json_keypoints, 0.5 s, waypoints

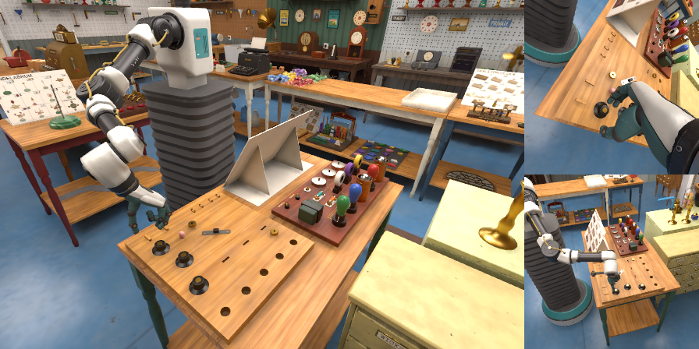R 326 -613 87, 1 -27 -96, 35 91 -25, 47, tips 15 15 125, 24 77 126, 7 78 125, -10 40 66, -21 39 60. Base. Camera 864 -962 597, -40 76 -51, 88 47 1
{"arm": {"points": [324.4, -581.6, 202.5, 314.2, -643.9, 95.1, 337.4, -583.1, 78.6], "thumb": [14.9, 15.4, 124.5], "index": [23.8, 77.3, 125.7], "middle": [6.7, 77.7, 125.4], "ring": [-9.7, 40.3, 65.7], "little": [-21.3, 38.9, 59.7]}, "base": [0.0, 0.0, 0.000]}

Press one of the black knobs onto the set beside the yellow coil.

{"arm": {"points": [363.7, -586.8, 198.8, 331.5, -629.6, 86.3, 385.2, -591.0, 76.2], "thumb": [14.9, 16.3, 124.5], "index": [23.8, 77.5, 125.6], "middle": [6.8, 78.3, 125.4], "ring": [-9.7, 40.2, 65.7], "little": [-21.1, 38.9, 59.8]}}
